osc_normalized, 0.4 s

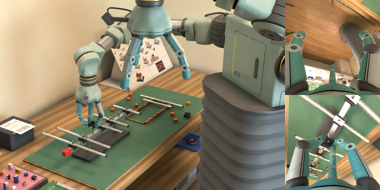R 499 -361 131, 0 0 -100, 57 -82 0, 16, tips 0 -29 148, 7 6 148, -8 6 147. L 525 227 535, 0 0 -100, 0 -100 0, 142, tips 0 82 147, 71 -41 147, -71 -41 147. Base. Camera 911 1122 906, -35 -85 -40, -92 38 1

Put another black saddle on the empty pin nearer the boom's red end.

[0.005, 0.000, -0.030, 0.001, 0.002, 0.028, 0.98, 0.000, 0.000, 0.000, 0.000, 0.000, 0.000, 0.000, 0.000, 0.000, 0.000, 0.000, 0.000, 0.000, 0.000, 0.000, -1.00, 0.000, 0.000, 0.000, 0.000, 0.000, 0.000, 0.000, 0.000, 0.000, 0.000, 0.000, 0.000]
